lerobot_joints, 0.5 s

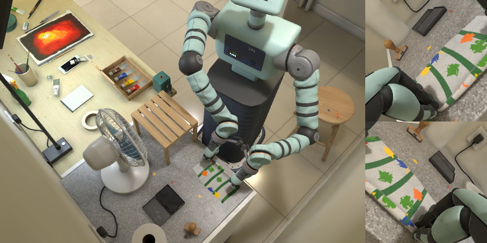R joints 111 2 -117 80 92 -73 146, 475 94 888, 1 0 -100, 97 -24 1, 0, tips 12 31 105, 18 39 105, 3 39 105. L joints 26 34 -13 106 60 -93 42, 513 240 888, -1 0 -100, -97 25 1, 0, tips 10 -33 105, 18 -38 104, 2 -40 105. Torso joints 280. Base. Camera 994 327 2171, -41 -30 -86, -57 82 -1
{"right_j1.pos": 111.0, "right_j2.pos": 2.4, "right_j3.pos": -117.3, "right_j4.pos": 79.6, "right_j5.pos": 92.2, "right_j6.pos": -72.7, "right_j7.pos": 146.1, "right_grip.pos": 0, "right_thumb_x.pos": 11.5, "right_thumb_y.pos": 30.6, "right_thumb_z.pos": 104.5, "right_index_x.pos": 17.6, "right_index_y.pos": 39.3, "right_index_z.pos": 104.6, "right_middle_x.pos": 2.7, "right_middle_y.pos": 39.1, "right_middle_z.pos": 104.7, "left_j1.pos": 25.6, "left_j2.pos": 34.3, "left_j3.pos": -13.4, "left_j4.pos": 105.9, "left_j5.pos": 60.2, "left_j6.pos": -93.3, "left_j7.pos": 42.0, "left_grip.pos": 0, "left_thumb_x.pos": 10.0, "left_thumb_y.pos": -33.0, "left_thumb_z.pos": 104.9, "left_index_x.pos": 17.6, "left_index_y.pos": -37.6, "left_index_z.pos": 103.9, "left_middle_x.pos": 2.0, "left_middle_y.pos": -40.0, "left_middle_z.pos": 105.2, "t1.pos": 280.5, "forward.pos": 0.0, "left.pos": 0.0, "turn_left.pos": 0.0}

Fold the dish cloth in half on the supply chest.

{"right_j1.pos": 111.0, "right_j2.pos": 2.4, "right_j3.pos": -117.3, "right_j4.pos": 79.5, "right_j5.pos": 92.2, "right_j6.pos": -72.7, "right_j7.pos": 146.1, "right_grip.pos": 42, "right_thumb_x.pos": 12.5, "right_thumb_y.pos": 15.8, "right_thumb_z.pos": 104.4, "right_index_x.pos": 17.1, "right_index_y.pos": 62.3, "right_index_z.pos": 104.6, "right_middle_x.pos": 3.5, "right_middle_y.pos": 62.3, "right_middle_z.pos": 105.6, "left_j1.pos": 25.6, "left_j2.pos": 34.3, "left_j3.pos": -13.4, "left_j4.pos": 105.9, "left_j5.pos": 60.2, "left_j6.pos": -93.2, "left_j7.pos": 42.0, "left_grip.pos": 43, "left_thumb_x.pos": 13.0, "left_thumb_y.pos": -15.8, "left_thumb_z.pos": 104.7, "left_index_x.pos": 17.4, "left_index_y.pos": -62.5, "left_index_z.pos": 105.1, "left_middle_x.pos": 3.8, "left_middle_y.pos": -62.2, "left_middle_z.pos": 105.5, "t1.pos": 280.4, "forward.pos": 0.2, "left.pos": 0.0, "turn_left.pos": 0.0}
